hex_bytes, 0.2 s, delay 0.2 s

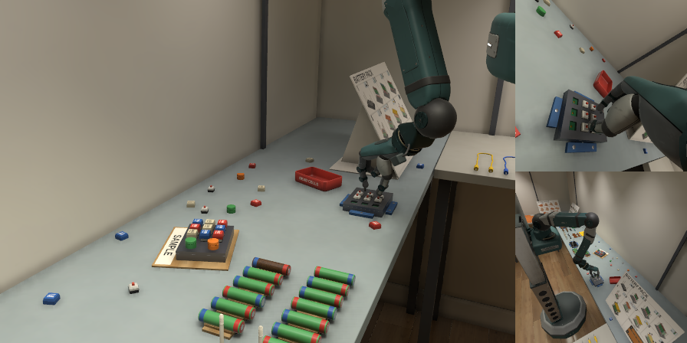R 262 375 1036, 3 97 24, -61 -17 77, 13, tips 15 27 125, 15 67 126, 7 43 74. Base. Camera 426, 0 31 95, 100 -1 0

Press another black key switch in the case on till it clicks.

80D7F8835800800800DDE800800800800800800800800800800800800
